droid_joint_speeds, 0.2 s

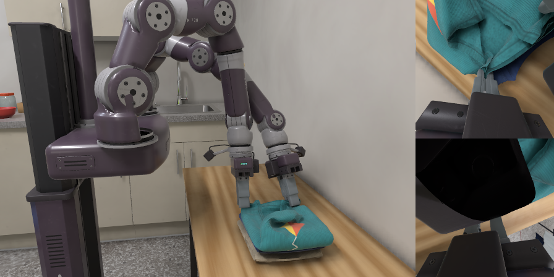R joints -24 24 47 99 -40 20 69, 344 -116 64, 1 -24 -97, -11 -97 24, 22. L joints -31 36 61 43 47 25 -172, 472 -145 69, 14 -45 -88, -25 85 -47, 5. Torso joints 734. Base. Camera 149 -835 421, 13 96 -23, 99 -14 -1

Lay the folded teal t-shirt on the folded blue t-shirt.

[0.05, 0.07, -0.31, 0.28, 0.55, -0.30, -0.57, 0.77, 0.00, -0.01, 0.00, 0.00, 0.00, 0.00, 0.00, 1.00, 0.000, 0.000, 0.000, 0.00]
